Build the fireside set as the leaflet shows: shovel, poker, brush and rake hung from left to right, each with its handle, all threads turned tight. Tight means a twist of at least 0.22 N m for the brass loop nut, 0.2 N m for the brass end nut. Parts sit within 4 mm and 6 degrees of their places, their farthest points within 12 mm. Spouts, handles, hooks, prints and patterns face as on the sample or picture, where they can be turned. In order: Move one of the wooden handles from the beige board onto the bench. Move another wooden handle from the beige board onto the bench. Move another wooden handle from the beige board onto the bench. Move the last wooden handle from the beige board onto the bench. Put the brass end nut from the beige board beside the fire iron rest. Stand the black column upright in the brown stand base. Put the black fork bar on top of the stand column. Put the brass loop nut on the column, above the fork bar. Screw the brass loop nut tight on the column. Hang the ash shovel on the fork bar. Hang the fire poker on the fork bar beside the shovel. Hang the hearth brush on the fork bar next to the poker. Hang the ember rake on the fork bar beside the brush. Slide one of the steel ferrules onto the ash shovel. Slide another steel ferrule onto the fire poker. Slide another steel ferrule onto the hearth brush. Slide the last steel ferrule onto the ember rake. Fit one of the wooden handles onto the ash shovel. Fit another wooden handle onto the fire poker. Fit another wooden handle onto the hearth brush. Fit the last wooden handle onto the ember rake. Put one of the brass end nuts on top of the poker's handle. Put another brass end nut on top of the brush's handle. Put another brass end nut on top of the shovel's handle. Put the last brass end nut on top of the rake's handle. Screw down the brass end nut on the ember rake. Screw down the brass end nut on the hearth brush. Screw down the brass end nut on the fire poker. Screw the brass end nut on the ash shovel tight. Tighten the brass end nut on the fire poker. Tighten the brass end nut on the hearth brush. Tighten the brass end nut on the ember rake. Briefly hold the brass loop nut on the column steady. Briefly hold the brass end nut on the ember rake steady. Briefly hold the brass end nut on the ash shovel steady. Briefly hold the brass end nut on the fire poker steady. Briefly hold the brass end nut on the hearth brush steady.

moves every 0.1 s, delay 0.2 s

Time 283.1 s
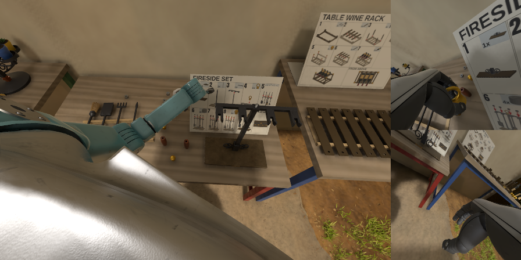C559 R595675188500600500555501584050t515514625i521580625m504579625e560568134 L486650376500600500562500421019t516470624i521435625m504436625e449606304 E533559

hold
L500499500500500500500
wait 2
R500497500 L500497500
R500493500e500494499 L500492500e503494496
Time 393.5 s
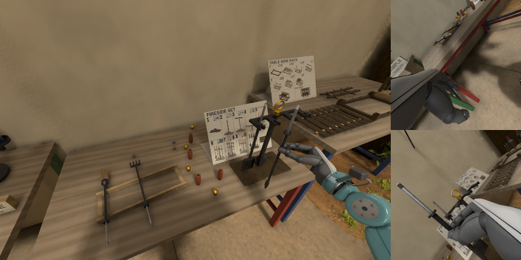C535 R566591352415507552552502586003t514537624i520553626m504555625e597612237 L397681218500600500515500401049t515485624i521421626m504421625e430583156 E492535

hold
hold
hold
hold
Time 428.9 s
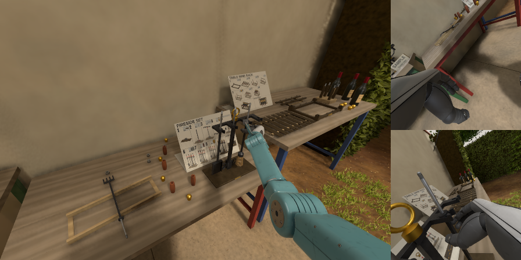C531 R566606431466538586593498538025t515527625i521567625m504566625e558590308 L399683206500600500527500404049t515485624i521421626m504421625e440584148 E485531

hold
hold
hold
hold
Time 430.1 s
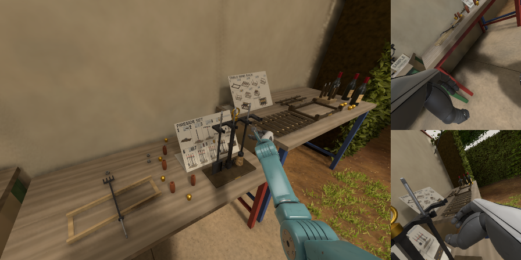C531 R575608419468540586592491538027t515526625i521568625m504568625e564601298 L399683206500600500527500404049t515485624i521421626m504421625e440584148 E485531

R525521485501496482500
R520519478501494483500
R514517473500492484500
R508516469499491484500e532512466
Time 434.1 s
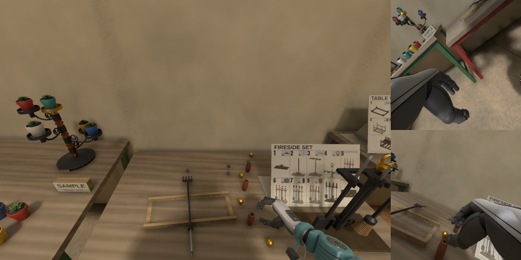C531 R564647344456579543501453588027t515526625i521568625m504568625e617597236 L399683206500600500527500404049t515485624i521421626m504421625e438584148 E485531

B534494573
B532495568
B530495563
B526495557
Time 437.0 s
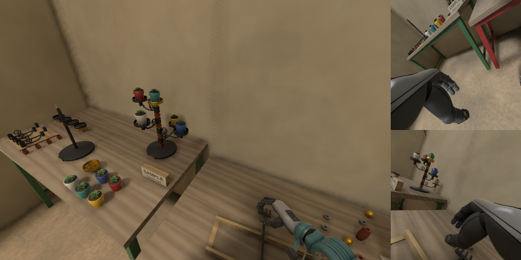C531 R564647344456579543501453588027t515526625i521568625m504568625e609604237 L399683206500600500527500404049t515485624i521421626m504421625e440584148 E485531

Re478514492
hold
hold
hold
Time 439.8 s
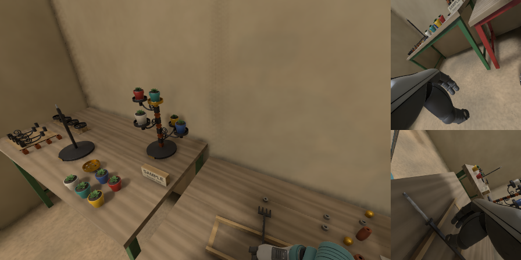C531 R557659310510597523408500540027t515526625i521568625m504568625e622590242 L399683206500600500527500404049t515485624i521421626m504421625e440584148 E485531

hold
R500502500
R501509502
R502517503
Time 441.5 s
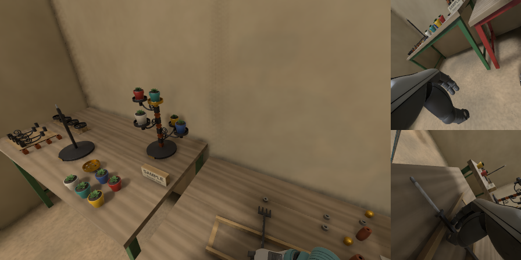C531 R558672312509597523408499539018t515531625i521565625m504564625e619594245 L399683206500600500527500404049t515485624i521421626m504421625e440584148 E485531

Rt500505500i500495500m500494500
Rt500505500i500495500m500494500
Rt500501500i500495500m500499500
Rt500503499i500499500m501498499
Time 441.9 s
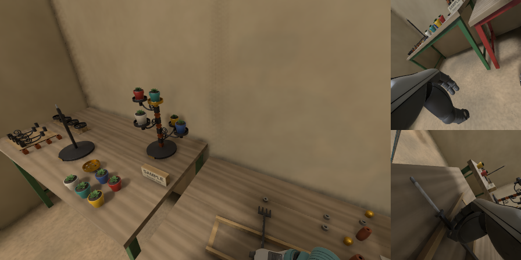C531 R558672312509597523408499539007t515536625i521559625m504558626e619594245 L399683206500600500527500404049t515485624i521421626m504421625e440584148 E485531

Rt501512496i500495498m501495498
Rt502520493i500490496m501493497
Rt503524490i499487494m500491496
hold
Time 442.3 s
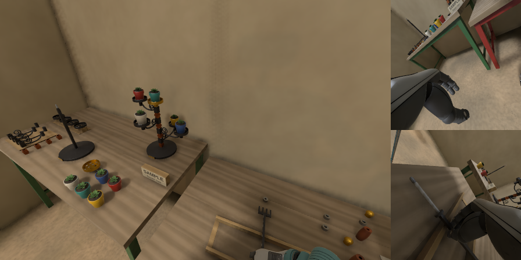C531 R558672312509597523408499539004t515538625i521556626m504556626e619594245 L399683206500600500527500404049t515485624i521421626m504421625e440584148 E485531

Rt502522491
Ri500487495
Rm501491496
hold
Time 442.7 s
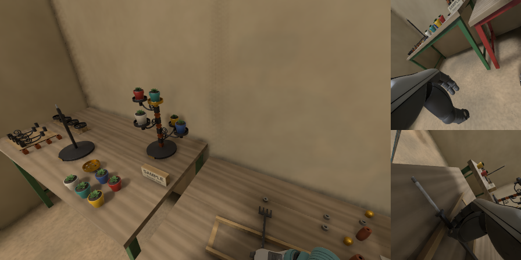C531 R558672312509597523408499539002t515539624i520556625m504556626e619594245 L399683206500600500527500404049t515485624i521421626m504421625e440584148 E485531

hold
R500500499
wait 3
R501496501495500501500
R502490503491500503500
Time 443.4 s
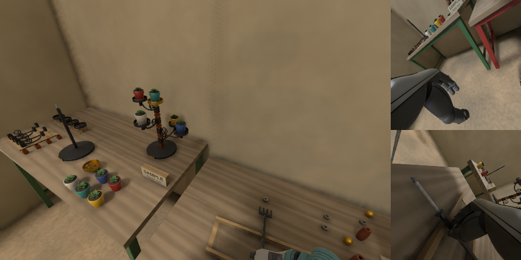C531 R558672312509597523408499539002t515539625i522556625m504556626e619594245 L399683206500600500527500404049t515485624i521421626m504421625e440584148 E485531

R502483506487500505500
R503478507484500507500
R505472510483500507500
R506469513482500507500
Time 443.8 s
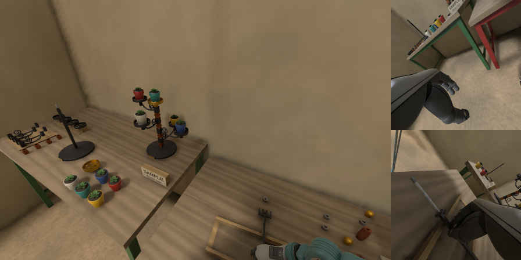C531 R558668313505599511408500539002t515539625i522556625m504556626e622590251 L399683206500600500527500404049t515485624i521421626m504421625e440584148 E485531

R505467516482501508500
R504467519483502508500
R499470522485506508500
R493474524487511507500
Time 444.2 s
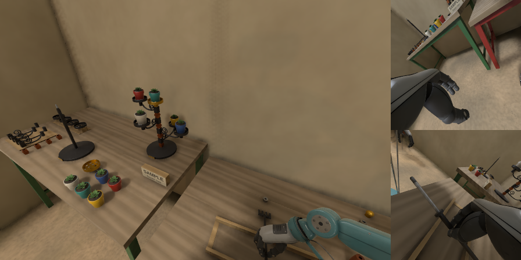C531 R560656317494599486408500539002t515539625i522556625m504556626e624583262 L399683206500600500527500404049t515485624i521421626m504421625e440584148 E485531

R489479525488514507500
R489482526489515506500
R491483526491515506500
R494484526492515507500t503522491i498486494m500490495
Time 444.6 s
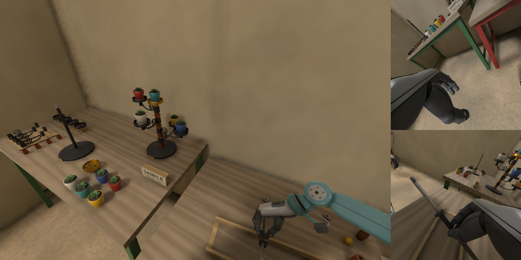C531 R558644326480593468414499551002t515539625i522556625m504556626e621585270 L399683206500600500527500404049t515485624i521421626m504421625e440584148 E485531

R497484526492516508500
R499485527492516508500
R502486527492515508500
R504487526493515509500
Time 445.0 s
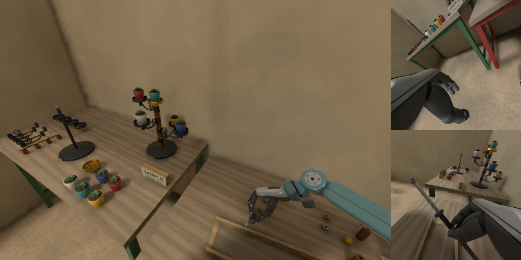C531 R554637337463585462428499569002t515539625i521556625m503556626e617587274 L399683206500600500527500404049t515485624i521421626m504421625e440584148 E485531

R507488525494516509500
R509489523494516509500
R512489522494515510500
R514490521495515510500
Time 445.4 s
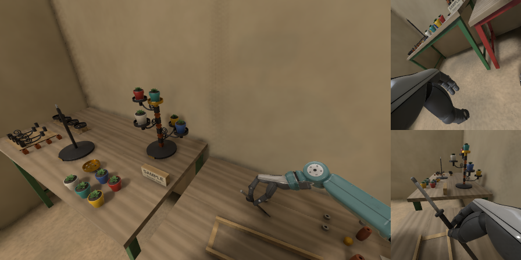C531 R555631348444575464445499584002t515539625i520556625m503556626e614589277 L399683206500600500527500404049t515485624i521421626m504421625e440584148 E485531

R515491518496515510500
R517491516496516511500
R519491514497516511500
R520491512498515511500
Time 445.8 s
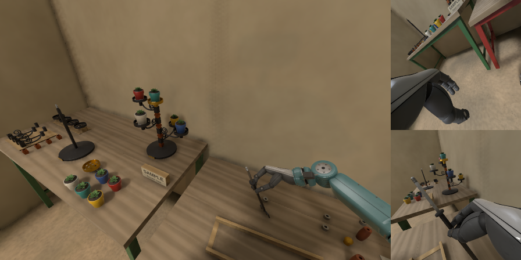C531 R560626357427563473465499594002t515539625i520556625m503556626e613590277 L399683206500600500527500404049t515485624i521421626m504421625e440584148 E485531

R522491510498515511500
R523490508498515511500
R523490505499515511500
R522490502500515511500
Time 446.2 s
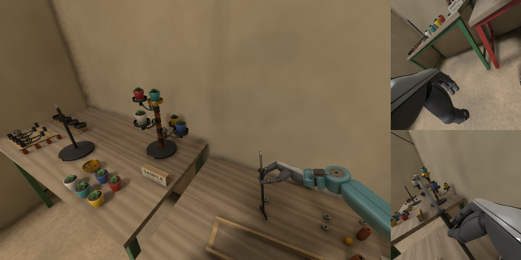C531 R568622363413549489487499599002t515539625i520556625m503556626e614592273 L399683206500600500527500404049t515485624i521421626m504421625e440584148 E485531

R522490500501515511500
R521490498501514511500
R517491498501511509500
R512494498501508506500e502502488
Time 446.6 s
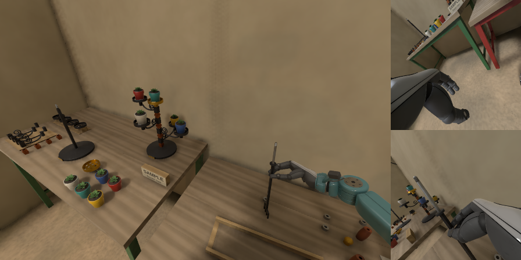C531 R577617365406534509510499600002t515539625i520556625m503556626e615594266 L399683206500600500527500404049t515485624i521421626m504421625e440584148 E485531

R506497499
R502499499500501501500
hold
R499500500
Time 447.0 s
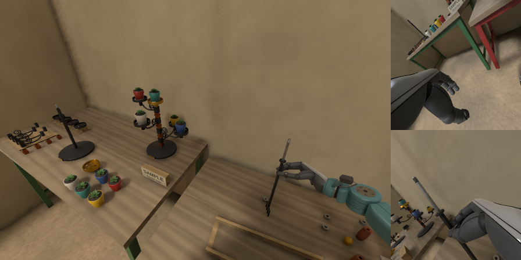C531 R583614365405525521522500598002t515539625i520556625m503556626e615596260 L399683206500600500527500404049t515485624i521421626m504421625e440584148 E485531

hold
hold
R499491493
R498481485
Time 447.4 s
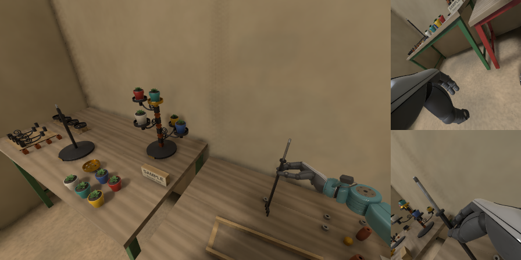C531 R583614365405524521522500598002t515539625i520556625m503556626e615596260 L399683206500600500527500404049t515485624i521421626m504421625e440584148 E485531

R496470477
R495462471
R493460469
R494462470
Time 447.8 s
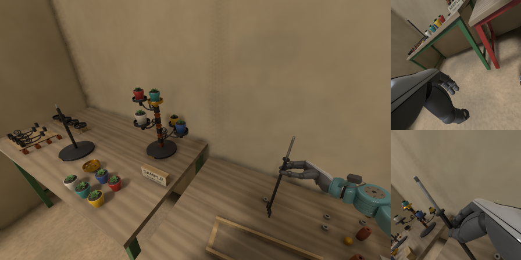C531 R582607360405524522522500597002t515539625i520556625m503556626e620592254 L399683206500600500527500404049t515485624i521421626m504421625e440584148 E485531

R495470477
R497479484e507486485
R498489492t502522492e504492492
hold
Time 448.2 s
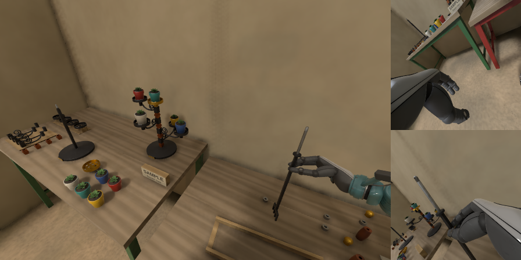C531 R579592348406525522522500597002t515539625i520556625m503556626e626583242 L399683206500600500527500404049t515485624i521421626m504421625e440584148 E485531

hold
hold
B499500499
B494503492
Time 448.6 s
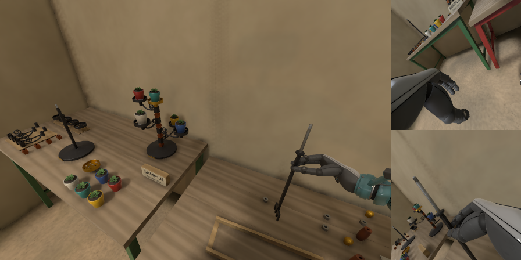C531 R579589345405524521522500598002t515538625i520556625m503556626e627581240 L399683206500600500527500404049t515485624i521421626m504421625e440584148 E485531

B484507480
B473512465
B463517452
B455521441
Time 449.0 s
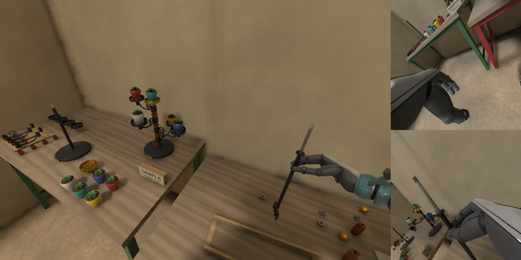C531 R579589345405524521522500598002t515538625i520556625m503556626e627581239 L399682205500600500527500404049t515485624i521421626m504421625e440584147 E485531

B450524434
B447526429
B446527428
B448526431
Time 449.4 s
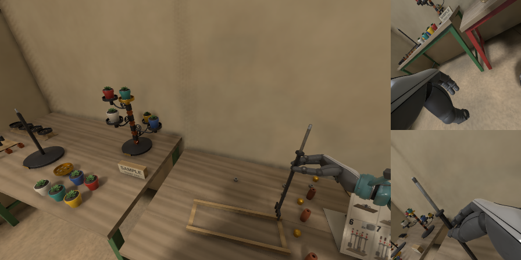C531 R579589345405524521522500598002t515538625i520556625m503556626e627581239 L399683206500600500527500404049t515485624i521421626m504421625e440584148 E485531

B452524436
B458521444
B466516455
B476511468
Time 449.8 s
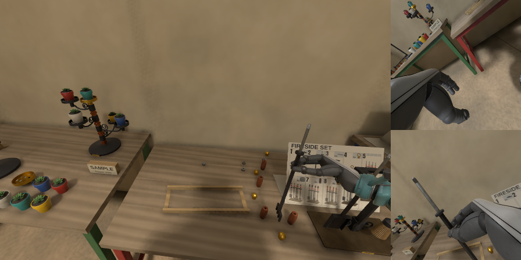C531 R579589345405524521522500598002t515538625i520556625m503555626e627581240 L399683206500600500527500404049t515485624i521421626m504421625e440584148 E485531

B487506482
B497501491
B504498488
B507497475
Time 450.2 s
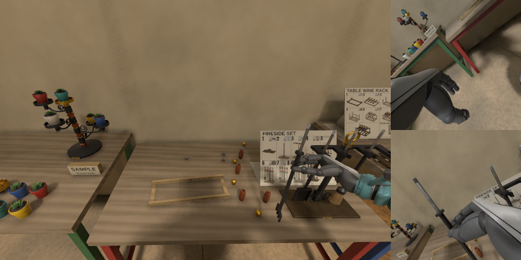C531 R579589346405524522522500598002t515538625i520556625m503555625e627581240 L399683206500600500527500404049t515485624i521421626m504421625e440584149 E485531

B509496459
B511495446
B513493437
B515493431
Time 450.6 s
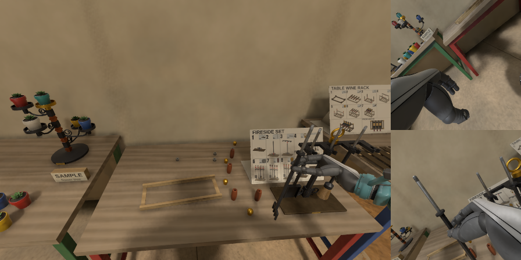C531 R579589345405524521522500598002t515538625i520556625m503556626e627581240 L399683206500600500527500404049t515485624i521421626m504421625e440584148 E485531

B515493429
B515492429
B514492433
B513494440
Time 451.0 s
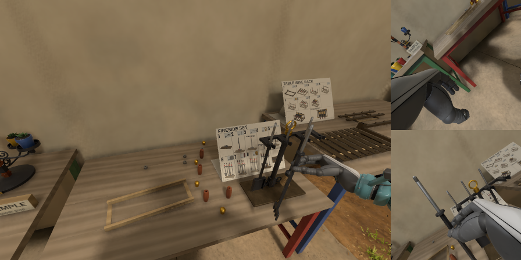C531 R579589345405524521522500598002t515538625i520556625m503556626e627581239 L399683206500600500527500404049t515485624i521421626m504421625e440584148 E485531

B511495450
B508496461
B505498475
hold
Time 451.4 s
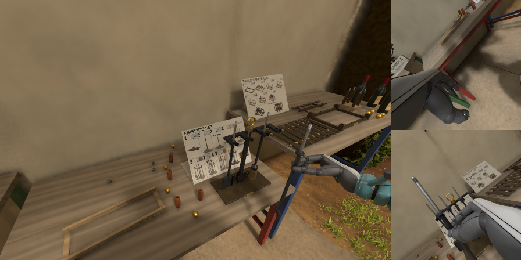C531 R579589345405524521522500598002t515538625i520556625m503556626e627581240 L399683206500600500527500404049t515485624i521421626m504421625e440584148 E485531

hold
hold
hold
Rt502522490m501492496
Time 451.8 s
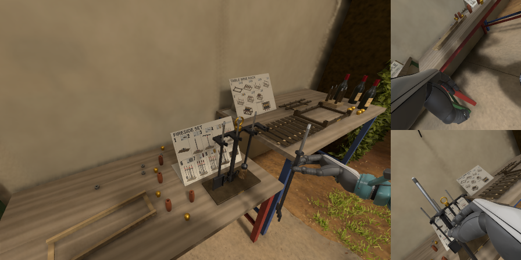C531 R579589345405524521522500598002t515538625i520556625m503555626e627581240 L399683206500600500527500404049t515485624i521421626m504421625e440584148 E485531

hold
hold
R503491505500503500500
R506482512501506500500
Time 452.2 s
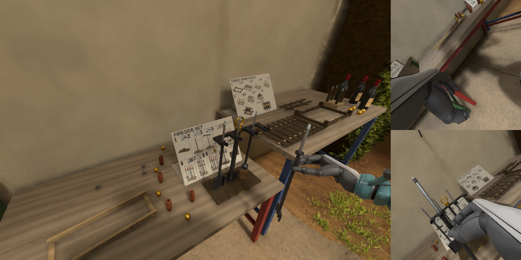C531 R579589345405524521522500598002t515539625i520556625m503556626e627581240 L399683206500600500527500404049t515485624i521421626m504421625e440584148 E485531

R510472518501509499500
R514465523501512499500
R515460526501513499500
R514459527502514500500e512456516
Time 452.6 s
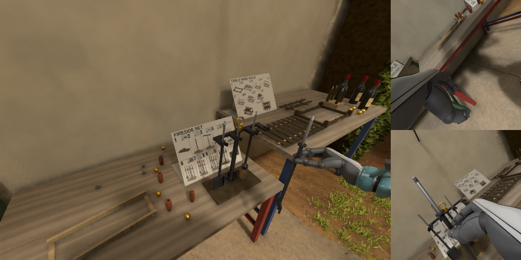C531 R582582350407525529530499596002t514539624i520556625m503556626e629576242 L399683206500600500527500404049t515485624i521421626m504421625e440584148 E485531

R512461526502513500500e508464515
R511463524502512500500e503481515
R513462524501513500500e499499517
R516459525501514500500e497506521
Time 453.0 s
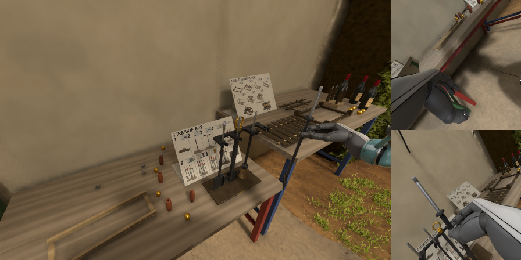C531 R588566362415525546547497588002t514539624i520556625m503556626e634559248 L399682206500600500527500404049t515485624i521421626m504421625e440584148 E485531

R515471509501514500500e498509507
R511492485501513500500e498518485
R506516486500511500500e497523484
R500533506500509500500
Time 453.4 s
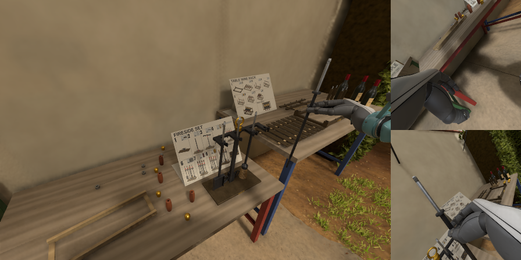C531 R594551371425525561562495578002t514539624i520556625m503556626e634560254 L399683206500600500527500404049t515485624i521421626m504421625e440584148 E485531

R496544523499508499500
R496546526499508499500
R497545525500508499500
R497546525500508499500
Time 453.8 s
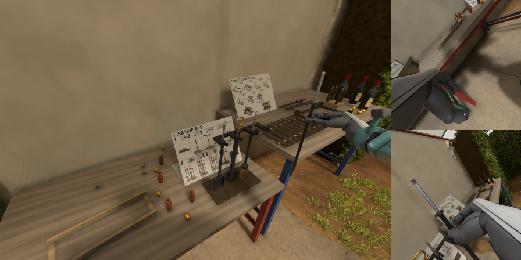C531 R595563372435525572573495568002t514539624i520556625m503556625e632568254 L399683206500600500527500404049t515485624i521421626m504421625e440584148 E485531

R496546525499508499500
R495545525499508499500
R495544525499507499500e470538520
R495544525499507500500e467536520
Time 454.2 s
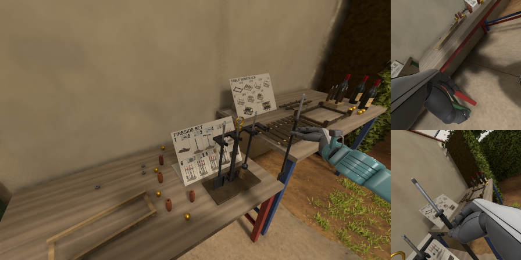C531 R594582383444526579581495559002t514539624i520556625m503556626e625580263 L399683206500600500527500404049t515485624i521421626m504421625e440584148 E485531

R493536525499506500500e467530521
R490524526500505500500e469521523
R489511524
R489503519
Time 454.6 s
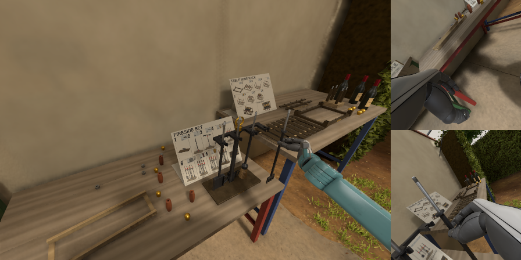C531 R592600394452528583586495551002t514539624i520556625m503556626e612595272 L399683206500600500527500404049t515485624i521421626m504421625e440584148 E485531

R493500512
hold
hold
hold
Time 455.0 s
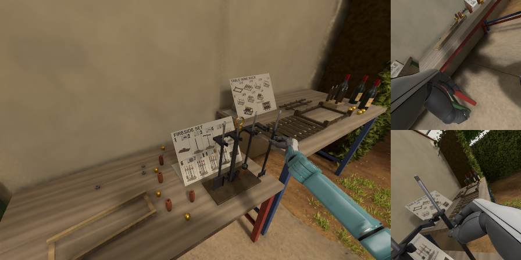C531 R588603402454527585587495549002t514539624i520556625m503556626e604598280 L399683206500600500527500404049t515485624i521421626m504421625e440584148 E485531

R496499506498501499500
R493500513496501498500
R491499515
R492500514
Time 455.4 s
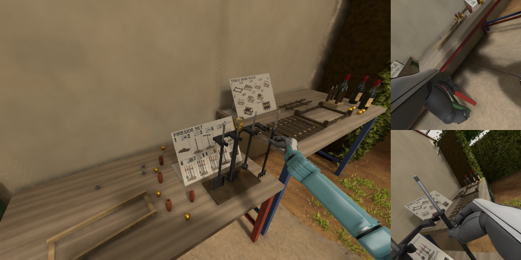C531 R587603404455528585587495548002t514539624i520556625m503556626e603598281 L399683206500600500527500404049t515485624i521421626m504421625e440584148 E485531

R492500513
R493499513
R493500513
R494501511
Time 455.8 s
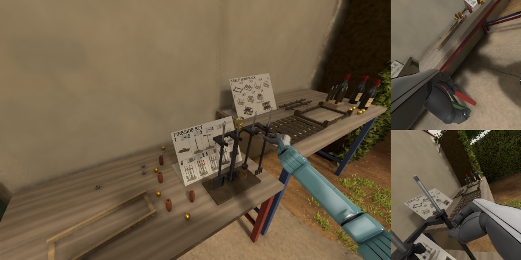C531 R584604410455531584587495548002t514539624i520556625m503556626e598597287 L399683206500600500527500404049t515485624i521421626m504421625e440584148 E485531

R496504506
R499506501
hold
hold
